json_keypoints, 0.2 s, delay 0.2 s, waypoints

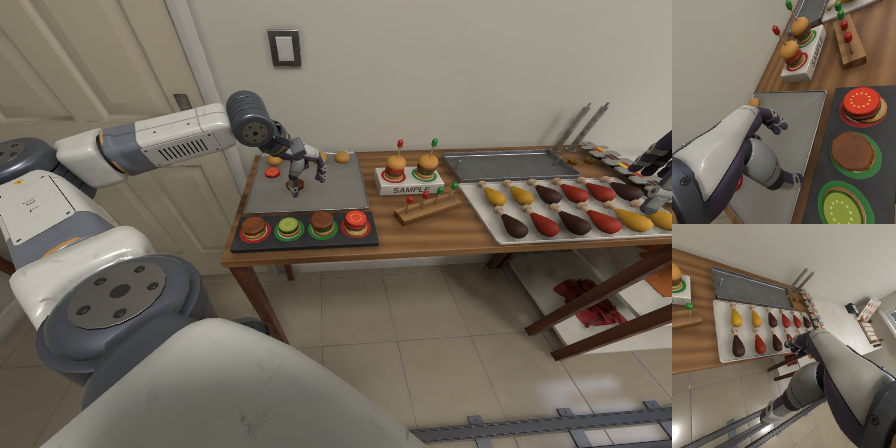R 613 -146 264, 0 0 -100, 100 0 0, 96, tips 15 -12 123, 21 106 124, 4 106 125, -13 107 122, -28 104 102. L 452 403 105, 0 0 -100, -100 6 0, 72, tips 15 -3 125, 24 -90 125, 7 -90 125, -10 -39 65, -21 -39 59. Base. Head 38 47. Camera 113 49 473, 54 42 -73, 61 -79 0
{"right": {"points": [612.9, -146.3, 384.1, 555.0, -146.4, 264.0, 671.0, -146.3, 264.1], "thumb": [14.9, -12.0, 123.1], "index": [21.1, 105.6, 124.2], "middle": [3.9, 106.3, 125.3], "ring": [-12.6, 106.7, 121.6], "little": [-28.1, 104.4, 102.2]}, "left": {"points": [452.1, 403.1, 224.9, 405.9, 406.0, 104.9, 497.9, 400.0, 104.8], "thumb": [14.7, -3.1, 124.6], "index": [24.0, -90.3, 125.3], "middle": [6.6, -90.3, 125.2], "ring": [-9.8, -39.1, 65.1], "little": [-21.5, -39.2, 59.2]}, "base": [0.0, 0.0, 0.000], "head": [0.658, 0.819]}

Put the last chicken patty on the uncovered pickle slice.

{"right": {"points": [613.1, -145.8, 384.2, 555.2, -145.8, 264.1, 671.2, -145.8, 264.2]}, "left": {"points": [497.9, 490.1, 184.9, 452.5, 492.7, 64.6, 544.7, 486.7, 65.1], "thumb": [14.7, -3.6, 124.7], "index": [24.0, -90.5, 125.3], "middle": [6.5, -90.5, 125.2], "ring": [-9.9, -39.2, 65.4], "little": [-21.3, -39.2, 59.6]}, "head": [0.655, 0.819]}
